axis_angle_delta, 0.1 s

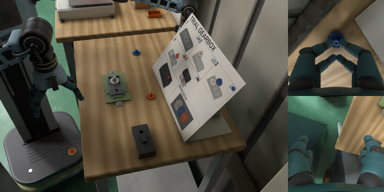R 465 93 1032, 0 0 -100, 0 100 0, 112, tips 19 -66 131, 19 66 131, -19 66 131, -19 -66 131. L 260 744 846, 1 0 -100, 52 -86 0, 8, tips 19 12 130, 19 -12 130, -19 -6 129, -19 7 129. Base. Camera 1006 33 1589, -57 38 -73, 52 85 4

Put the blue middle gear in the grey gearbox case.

right position: 0.0 0.0 0.0; rotation: 0.72 -0.69 -0.06 0.1
left position: -1.0 -0.1 2.3; rotation: -0.04 0.09 -1.00 0.8; gripper: 0.0; thumb: 0.0 -0.6 -0.2; index: 0.0 0.9 -0.4; middle: 0.0 0.4 -0.1; ring: 0.0 -0.4 -0.2
base: 0.0 0.0 0.0
